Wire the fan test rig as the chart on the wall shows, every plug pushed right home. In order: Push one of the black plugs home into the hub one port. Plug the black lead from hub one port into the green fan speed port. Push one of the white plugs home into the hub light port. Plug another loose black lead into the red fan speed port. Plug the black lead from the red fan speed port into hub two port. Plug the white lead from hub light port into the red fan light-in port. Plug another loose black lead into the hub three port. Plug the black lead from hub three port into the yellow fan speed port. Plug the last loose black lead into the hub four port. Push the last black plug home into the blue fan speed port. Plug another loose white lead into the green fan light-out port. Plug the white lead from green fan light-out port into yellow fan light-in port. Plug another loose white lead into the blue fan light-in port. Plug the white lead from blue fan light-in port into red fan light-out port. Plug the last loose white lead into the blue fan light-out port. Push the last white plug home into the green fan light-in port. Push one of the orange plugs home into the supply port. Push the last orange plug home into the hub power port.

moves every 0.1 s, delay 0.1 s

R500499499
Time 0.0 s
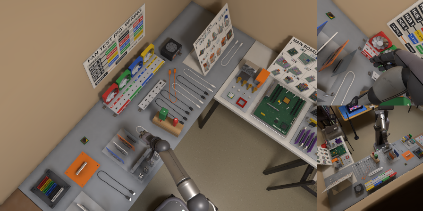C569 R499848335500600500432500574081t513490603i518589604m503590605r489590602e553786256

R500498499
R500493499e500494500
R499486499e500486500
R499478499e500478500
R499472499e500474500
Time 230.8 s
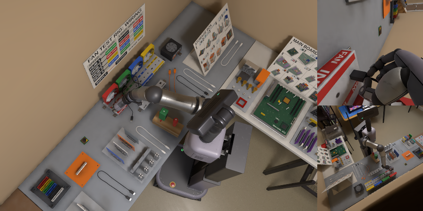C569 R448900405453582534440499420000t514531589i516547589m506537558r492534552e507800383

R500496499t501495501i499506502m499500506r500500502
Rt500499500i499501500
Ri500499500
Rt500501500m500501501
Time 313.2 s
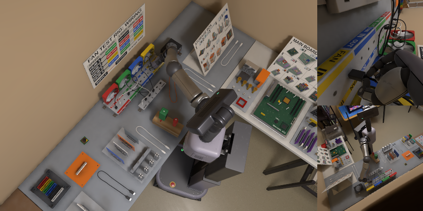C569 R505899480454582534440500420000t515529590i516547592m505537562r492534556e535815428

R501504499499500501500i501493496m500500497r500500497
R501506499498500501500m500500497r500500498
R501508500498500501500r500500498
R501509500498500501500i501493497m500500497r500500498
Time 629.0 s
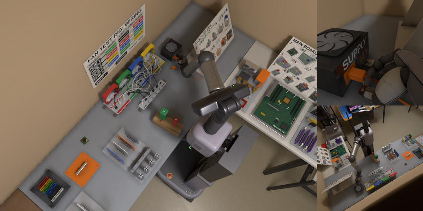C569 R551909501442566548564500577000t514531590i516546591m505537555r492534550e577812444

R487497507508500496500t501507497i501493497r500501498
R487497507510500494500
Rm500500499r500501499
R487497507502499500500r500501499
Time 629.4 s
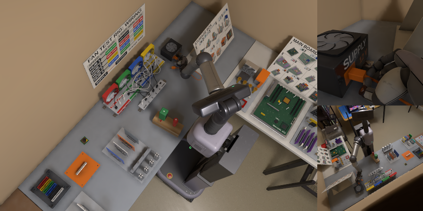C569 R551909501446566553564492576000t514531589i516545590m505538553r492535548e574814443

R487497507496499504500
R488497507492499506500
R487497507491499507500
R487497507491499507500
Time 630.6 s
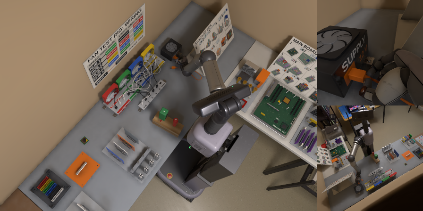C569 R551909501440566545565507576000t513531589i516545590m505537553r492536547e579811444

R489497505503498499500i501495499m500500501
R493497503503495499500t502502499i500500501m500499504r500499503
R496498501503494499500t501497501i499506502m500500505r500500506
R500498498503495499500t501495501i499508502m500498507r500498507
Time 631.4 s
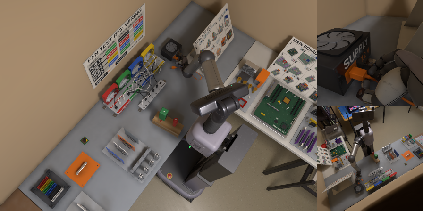C569 R550908501439565545560500580007t514525590i515554591m506536559r492534555e579812445

Rt500501500i500498500
hold
hold
Rr500499501
R502495498499500499500
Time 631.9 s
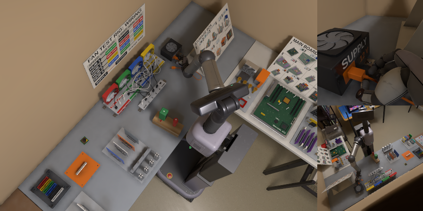C569 R551908501439565545560500580008t515525590i515554592m506537562r492534556e579812445

R505489496498500498500
R508481492497498496500r500500499
R511474488496495494500e510467499
R510476484496488492500t500498500i500501500r500501499
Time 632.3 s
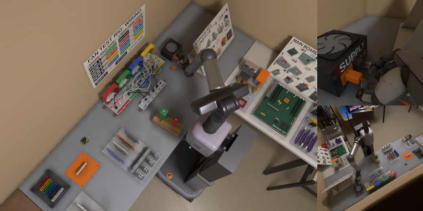C569 R553905499441568543559500581007t515525590i515554592m506537562r492533556e581808445

R505484482496480492500
R499494481497473492500t500498500i500502499
R496500481497470493500
R495502482498470493500t500498500i500502500
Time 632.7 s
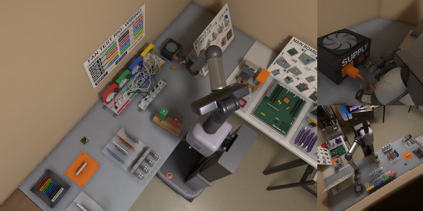C569 R554900493439575526539500592010t515524590i515555591m506537562r492534556e585799444

R495502483499472494500
R495501486499476495500
R496501489500480496500
R497500492500486497500
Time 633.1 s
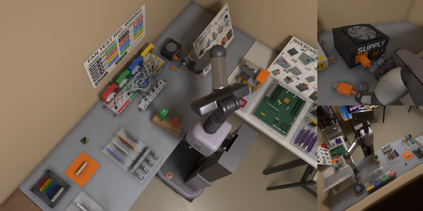C569 R552901487440580505509500600012t515522590i515557592m506537562r492534556e591797444

hold
hold
hold
hold
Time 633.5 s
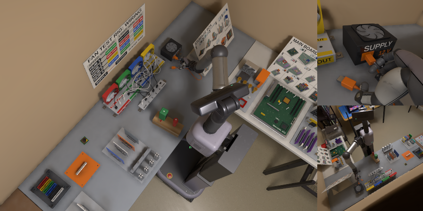C569 R552902486441581500500500600012t515522590i515557592m506537562r492534556e593797444

R496505499
R491511499
R487518498
R484521498500499500500
R486521498
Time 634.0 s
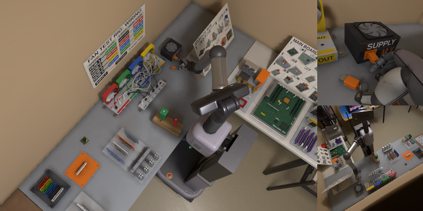C569 R550905486441581500500500600012t515522590i515557592m506537562r492534556e591800445

R489518499
R493514499
R495509499
R497505499
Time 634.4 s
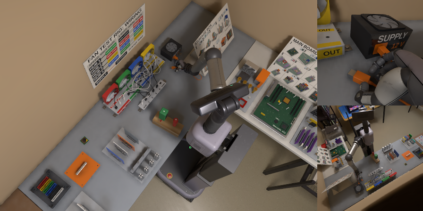C569 R546911486441581499499500600012t515522590i515557592m506537562r492534556e587807445

hold
hold
Rt500504500i500496500
Rt500505500i500495500
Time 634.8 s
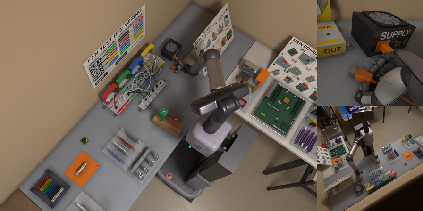C569 R545913486441581499499500600012t515522590i515557592m506537562r492534556e586808445

Ri500495500
Ri501495500
Rt500498500i500499500
Rt501512494i503487492m500500498r500500498
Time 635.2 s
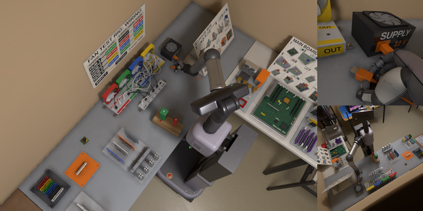C569 R545913486441581499499500600006t515526591i515552592m506537562r492534556e586808445

Rt504525484i506476481m500500497
Rt505532475i506472472r500500497
Rm500500497
Rt506531474r500500498
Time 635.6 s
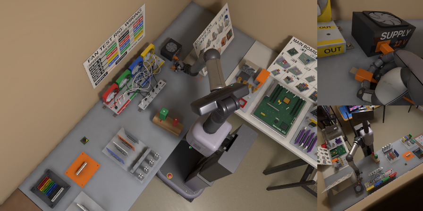C569 R545913486441581499499500600004t514527590i516551592m506537560r492534553e586808445

Ri507470471m500500497r500500498
Rt506529474i507468470r500500498
hold
R500500499m500500498r500500498
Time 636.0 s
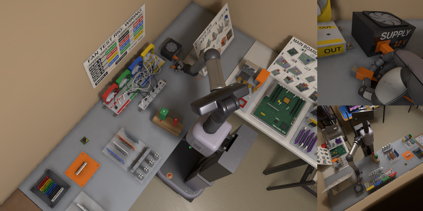C569 R545913486441581499499500600003t515530590i515554592m506537557r492534551e586808445

hold
hold
R500501499i508467469m500500498r500501498
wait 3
R499489498500498499500m500501499r500501499
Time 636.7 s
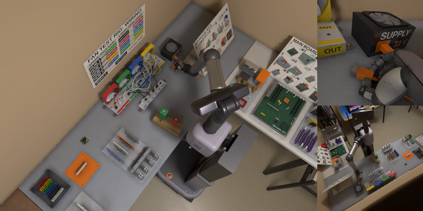C569 R545913486441581499499500600003t514531590i515555592m506537553r492535548e586809445

R498477496501495498500
R493463493504487496500
R489458488508480494500
R485463485513474491500
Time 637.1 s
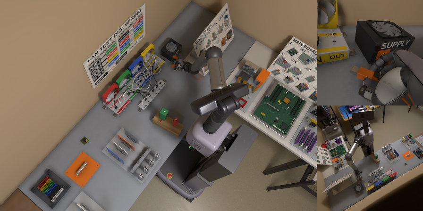C569 R544905485444582496490498599003t514531590i515555592m506538553r492536547e587803445

R484474483517471490500
R483484482520469489500
R483489481521469489500
R483491481522469490500
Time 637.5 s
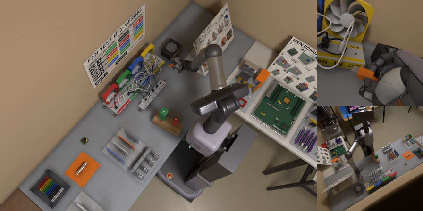C569 R539897479456590496457483589003t514531590i515555592m506538553r492536547e584793443

R484491481522469490500
R485492481523469491500
R486492481523470492500
R487493482524470492500
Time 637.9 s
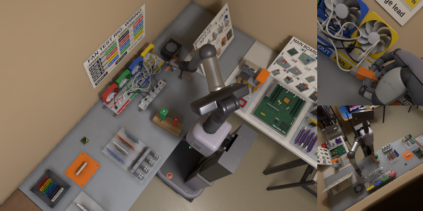C569 R534895475466594504430472566003t514531590i515555592m506538553r492536547e575790440

R488493482524470493500
R489494482524470493500
R489494482525470494500
R490495483525470495500
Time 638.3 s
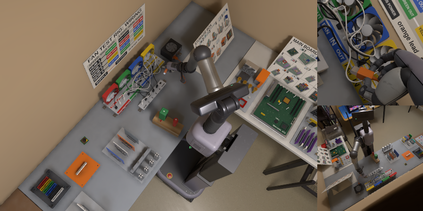C569 R529893469472593521409467524003t514531590i515555592m506538553r492536547e568789437

R490495482525470495500
R491495482525470496500
R491495482525470497500
R492496482525470498500
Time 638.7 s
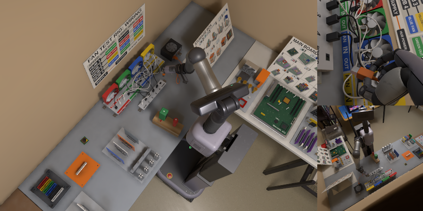C569 R526891464467587537406472481003t514531590i515555592m506538553r492536547e561788433

R492497482525470499500
R493499482525470501500
R493502482525471502500
R494510484522474504500
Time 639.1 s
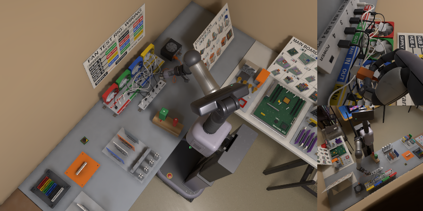C569 R523890459454575547419485444003t514531590i515555592m506538553r492536547e555789430

R495518487518478506500
R497522491513483507500
R499523495509488507500
R500516497
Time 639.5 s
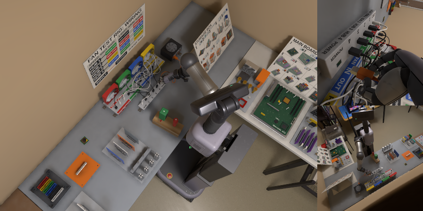C569 R520895455438562548436494424003t514531590i515555592m506538553r492536547e552796430

R500508498502497502500
hold
hold
hold
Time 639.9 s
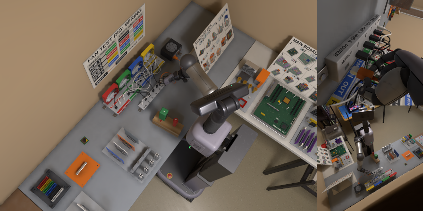C569 R520898455434559547439495421003t514531590i515555592m506538553r492536547e552802432

hold
R501501499500500499500
R502503498500499497500
R502505498
R501505498
R500504499
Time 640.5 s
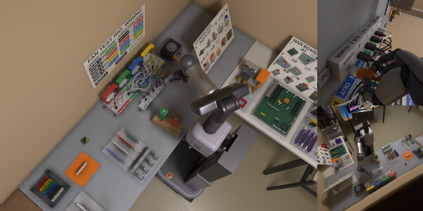C569 R520899454435560546440496420003t514531590i515555592m506538553r492536547e551802431

R499503499
R499502499
R499501499
R499501499
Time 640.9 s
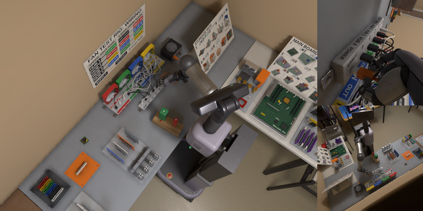C569 R520901454435561546440496420003t514531590i515555592m506538553r492536547e551803431

R500501499
hold
R501502499500500501500
hold
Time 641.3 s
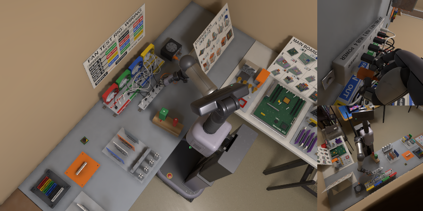C569 R520901454435561546440496420003t514531589i515555592m506538553r492536547e551804431

hold
hold
R500501500499500500500t506526476
R500502500498500500500
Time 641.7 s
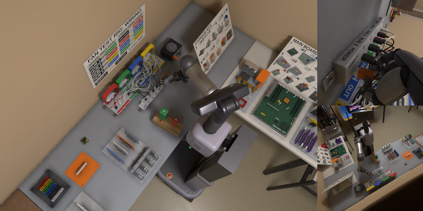C569 R520902454435560546440496420002t514532589i515556592m506538553r492536547e552805432

R500504500498498501500
R500506500498497501500
R500506500498504501500
R501507500498510501500
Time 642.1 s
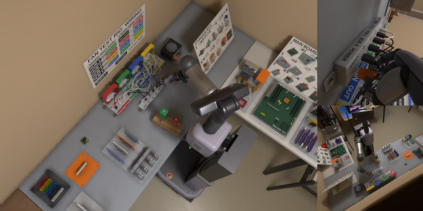C569 R520902454433560544441493419002t513532589i515556592m506538553r492536547e552806432

R501506500499504500500
R501505500499494500500
hold
R500505500500498500500
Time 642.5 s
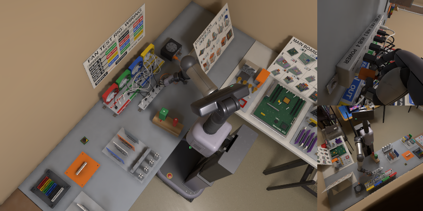C569 R520903454434560545439491422002t512533588i515557592m506538553r492536547e553807433

hold
hold
R501504500500501499500
hold
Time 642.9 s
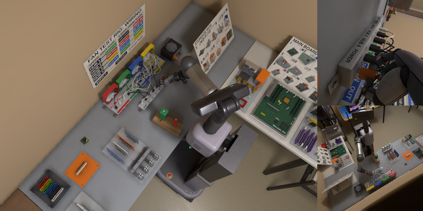C569 R520903454432560543440490420002t512533588i514557592m506538553r492536547e553808433

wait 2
R500502500t507523481i508467473m500500501r500500501
R500500499t505512492i505476486m500499504r500499504
Rt503496501i501492497m500498508r500498506
R500499499500500499500t503490503i500499499m500500507r500499505
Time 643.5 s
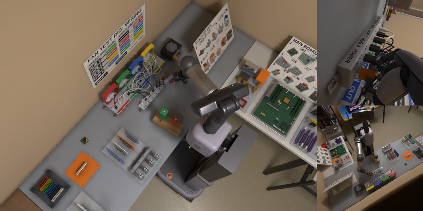C569 R520903454433560543440490421002t512531588i514556592m506537555r492535549e553808433

R499497499499499494500t502491503m500500505r500499505
R498493498497499489500t501492501i499503500m500500503
R497490498496499485500t500497500i500502500
R497489497495499483500t500500499i500501500
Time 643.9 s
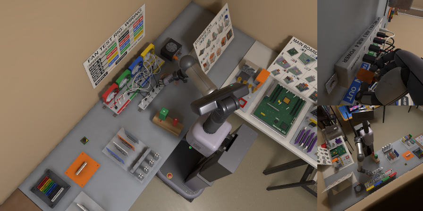C569 R520903454437566541440493420012t515522591i514556591m506537562r492534555e551805432

R498490498495499482500
R498492498495499483500t500501500i500499500
R499494499496500488500
R499497499498500493500
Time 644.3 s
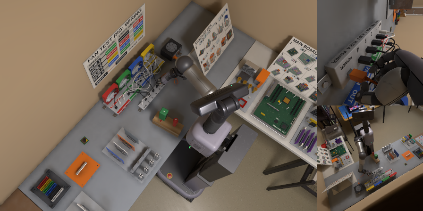C569 R520900454451580535440499420011t514522590i514556591m506536562r492534555e547798427

hold
Rt500504500i500496500
hold
R500499499t500504500i501495500
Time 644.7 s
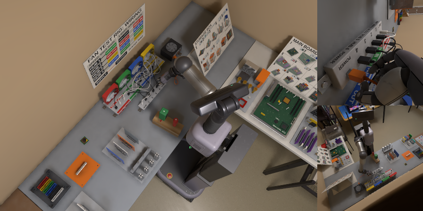C569 R520900454454582534440500420009t515524590i515554591m506536562r492534555e545797425

Ri501495500
Rt500502500i501495500
Rt500502500
Rt500502500i500498500
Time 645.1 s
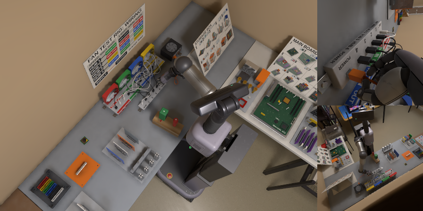C569 R519900454454582534440500420002t515528591i516549592m506536562r492534555e545797425

Rt500503500i499500500
Rt500500499i500498499
Rt500504498i501495498m500500499r500500499
Rt501507496i502492496m500500497r500500497
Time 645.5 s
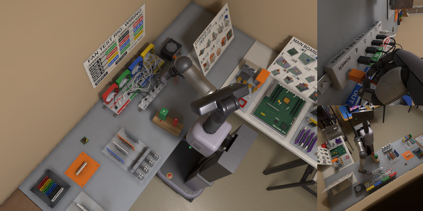C569 R520900454454582534440500420001t515529590i515548592m506536562r492534555e545797425

Rt501508496i502491495
Rm500500497
R501502499500500501500m500500497r500500498
R501505499499500501500r500500498
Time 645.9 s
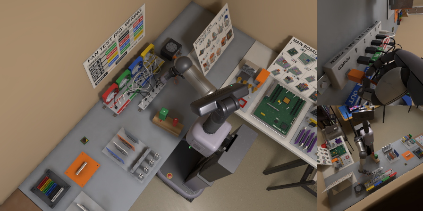C569 R519900454454582534440500420000t515529590i517548592m506537559r492534552e545797425

R501508500498500501500m500500497r500500498
R501509500498500501500
R501511500498500501500m500500497r500500498
R501513500497500501500
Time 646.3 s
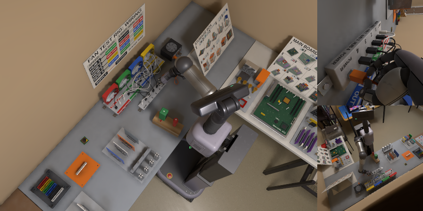C569 R520901454453582533440497420001t512529589i517548592m506537555r492534550e546799426

R501514500497500501500
R501515500497500501500t504507499m500501499r500501499
R500517500497500501500
R500518500
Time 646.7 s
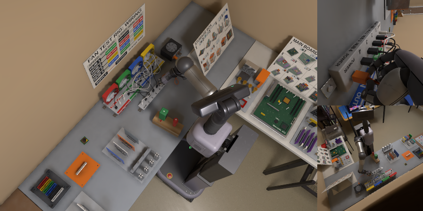C569 R520902453451581531440494420001t510530586i517550592m506537553r492534548e547801428

R500515501498500501500m500501499r500501499
R500513500500500500500
R499506500503500497500t507503502i500492496m500500502r500500501
R498499500506500494500t506498504i499498498m500498506r500499504
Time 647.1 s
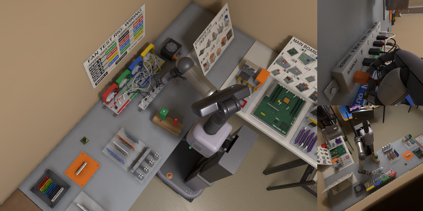C569 R520903453449581530440492420001t508531585i516550593m506538553r492536547e548803429

R498492500506500494500t506495505i499503499m500500507r500498507
R498487500t506495505i499503499m500499507r500499507
R499488500t506494505i499503500
Rt503497502
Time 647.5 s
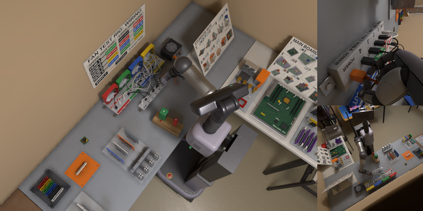C569 R520901454455582534440500420005t514527590i515553592m506537561r492534555e545799425

Rt500499500
hold
hold
hold
R505491495
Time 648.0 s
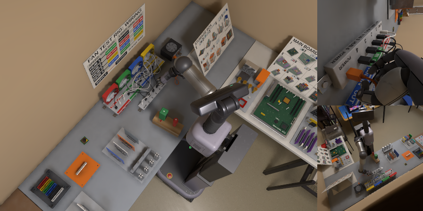C569 R520900454454582535440500420007t515525591i515554592m506536562r492534556e545797425

R510483490
R514474481
R514470472
R505473460
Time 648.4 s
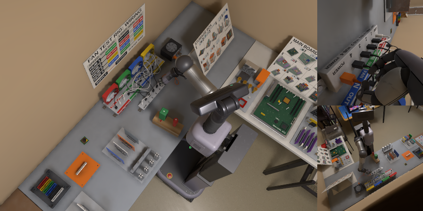C569 R523894450454582535440500420007t515525591i515554592m506536562r492534556e545792423

R494480451t500501500i500499500
R481490445
R472498445
R467502446t500503499i500497499r500500499
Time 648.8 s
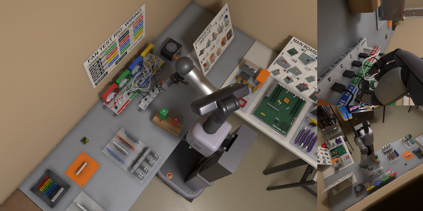C569 R519888434454582535440500420006t515526591i515553592m506536562r492534556e543783415

R465506449t500501500i500499500
R464516459e487510485
R463526473i500501500e490521500
R465529491499500501500
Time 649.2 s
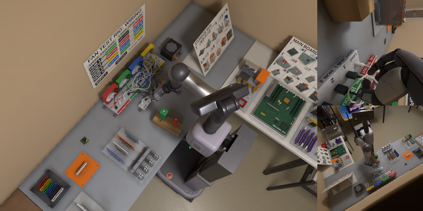C569 R507892419455582535440501420004t515527590i515552592m506536562r492534555e538782406

R469526504r500500501
R476518509
R483510508
R490504505
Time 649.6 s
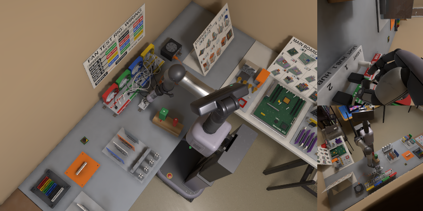C569 R497900420454582534440500420005t515527591i515552591m506536562r492534556e535790409

hold
Rt500499500
Rm499501501
hold
hold
